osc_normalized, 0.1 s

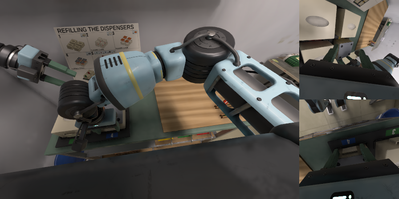R 339 138 903, 0 0 -100, -1 100 0, 65. L 508 257 1034, 0 -70 -71, 0 -71 70, 65. Base. Head -8 55. Camera 184 -10 1303, 57 -8 -82, -14 -99 0

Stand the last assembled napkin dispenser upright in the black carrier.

[0.000, 0.000, 0.000, 0.000, 0.000, 0.000, 0.46, 0.000, 0.000, 0.000, 0.000, 0.000, 0.000, -0.18, 0.000, 0.000, 0.000, 0.000, 0.000]
